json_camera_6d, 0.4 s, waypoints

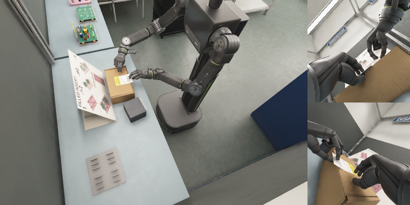R -231 -223 1139, -18 91 37, -11 35 -93, 11, tips 13 27 104, 20 52 105, 5 51 105, -8 34 55, -18 33 50. L -157 -171 1128, -88 44 18, 35 35 87, 7, tips 13 -28 104, 20 -46 105, 5 -48 105, -9 -34 56, -18 -33 50. Base. Camera 1839, 7 -50 -86
{"right": {"position": [-0.231, -0.223, 1.139], "rotation": [0.978, 0.205, -0.041, -0.113, 0.352, -0.929], "gripper": 0.011, "thumb": [0.013, 0.027, 0.104], "index": [0.020, 0.052, 0.105], "middle": [0.005, 0.051, 0.105], "ring": [-0.008, 0.034, 0.055], "little": [-0.018, 0.033, 0.050]}, "left": {"position": [-0.157, -0.171, 1.128], "rotation": [-0.320, -0.827, 0.462, 0.354, 0.348, 0.868], "gripper": 0.007, "thumb": [0.013, -0.028, 0.104], "index": [0.020, -0.046, 0.105], "middle": [0.005, -0.048, 0.105], "ring": [-0.009, -0.034, 0.056], "little": [-0.018, -0.033, 0.050]}, "base": [0.000, 0.000, 0.000]}

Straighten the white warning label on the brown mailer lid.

{"right": {"position": [-0.231, -0.223, 1.139], "rotation": [0.978, 0.205, -0.041, -0.113, 0.352, -0.929], "gripper": 0.014, "thumb": [0.013, 0.025, 0.105], "index": [0.020, 0.052, 0.105], "middle": [0.005, 0.051, 0.105], "ring": [-0.008, 0.034, 0.056], "little": [-0.018, 0.033, 0.051]}, "left": {"position": [-0.157, -0.171, 1.128], "rotation": [-0.320, -0.828, 0.461, 0.359, 0.344, 0.867], "gripper": 0.000, "thumb": [0.013, -0.034, 0.104], "index": [0.020, -0.045, 0.105], "middle": [0.005, -0.042, 0.105], "ring": [-0.009, -0.034, 0.056], "little": [-0.018, -0.033, 0.050]}, "base": [0.000, 0.000, 0.000]}
